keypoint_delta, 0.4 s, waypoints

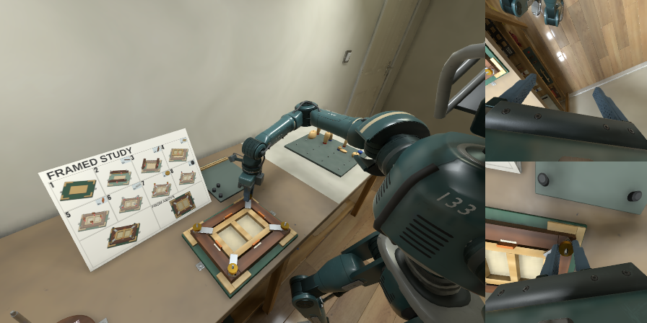R 59 573 599, 0 100 0, 42 0 91, 25. L 134 376 10, 0 100 0, 3 0 -100, 110. Base. Camera 1432, 4 57 82, 100 -6 0

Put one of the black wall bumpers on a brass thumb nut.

R500500500495500490505500510 B500500500
